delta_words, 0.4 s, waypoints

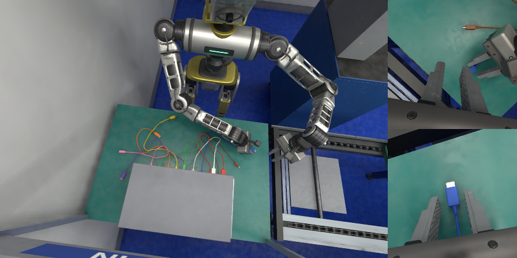R 347 942 241, 60 79 -13, -20 -1 -98, 33. L 384 780 167, -31 94 -15, -44 0 90, 22. Base. Camera 971, 4 94 35, 100 -4 0

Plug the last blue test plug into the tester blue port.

R right 8 down 10 near 2 tipaway 0 L left 1 near 1 tipaway 0 B500500500
